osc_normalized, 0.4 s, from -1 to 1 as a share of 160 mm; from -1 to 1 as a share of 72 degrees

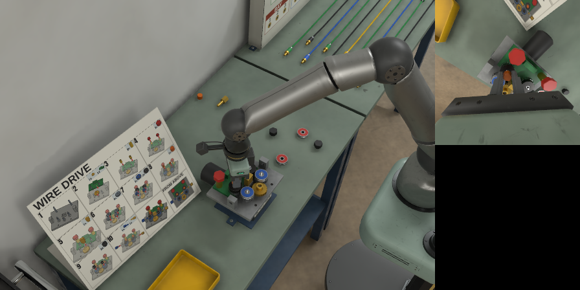R 460 335 142, 0 0 -100, 70 -71 0, 18. Base. Camera 43 991 1249, 37 -51 -78, -82 -58 -1

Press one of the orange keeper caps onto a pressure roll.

[0.000, 0.000, -0.041, 0.000, 0.000, 0.000, 1.00, 0.000, 0.000, 0.000]
